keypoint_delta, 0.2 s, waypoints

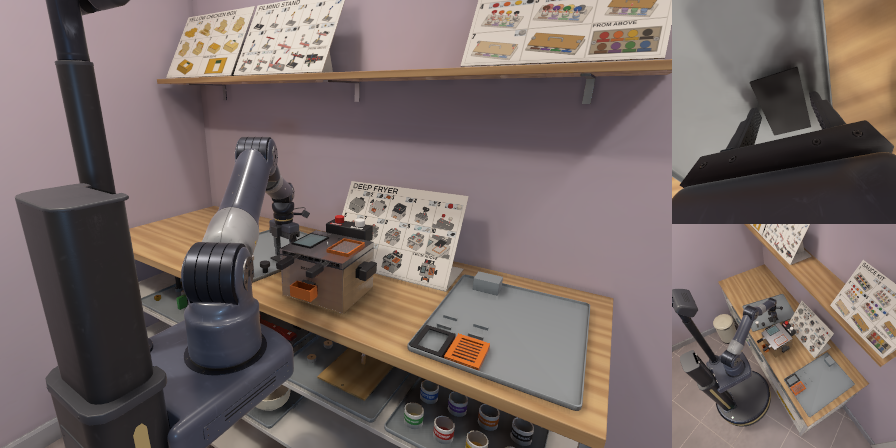R -180 537 1304, 0 100 0, 73 0 -69, 72. Base. Camera 563, 0 31 95, 100 0 0

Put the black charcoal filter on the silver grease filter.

R500501500537500465463500536 B500500500
